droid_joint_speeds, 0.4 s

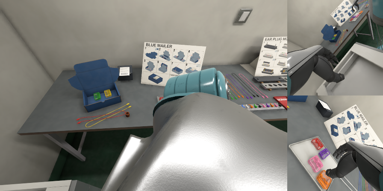R joints -26 -2 86 128 40 -80 -16, 50 -588 900, -8 -8 -99, 63 -78 2, 52, tips 15 13 124, 21 80 125, 4 81 125. L joints 66 49 -36 100 96 -92 -32, 467 229 1097, -2 0 -100, -24 97 1, 52, tips 15 -13 125, 21 -80 125, 4 -80 125. Torso joints 340. Base. Head -67 47. Camera 89 -74 1396, 27 -63 -73, -92 -39 0

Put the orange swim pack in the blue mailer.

[-0.41, -0.11, -0.21, -0.19, -0.08, 0.46, 0.50, 0.46, 0.000, 0.000, 0.000, 0.000, 0.000, 0.000, 0.000, 0.000, 0.000, 0.00, 0.00, 0.00, 0.00, 0.00, 0.00, 0.00, 0.46, 0.000, 0.000, 0.000, 0.000, 0.000, 0.000, 0.000, 0.000, 0.000, 0.001, 0.000, 0.000, 0.000, 0.00, 0.00]
